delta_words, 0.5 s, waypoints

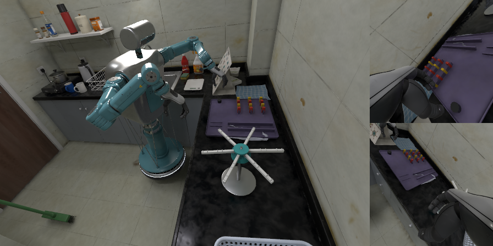R -113 453 633, -26 97 2, 96 26 5, 52, tips 15 14 124, 21 80 125, 4 80 125. L 171 607 1154, 0 100 0, -90 0 43, 48, tips 15 -15 124, 24 -78 126, 6 -78 125. Base. Camera 766, -9 62 78, 99 14 0

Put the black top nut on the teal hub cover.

R down 1 open 1t500500500i500500500m500500500 L left 1 down 128 away 3 tipnear 1 ccw 14 close 1t500500500i500500499m500499500 B500500500
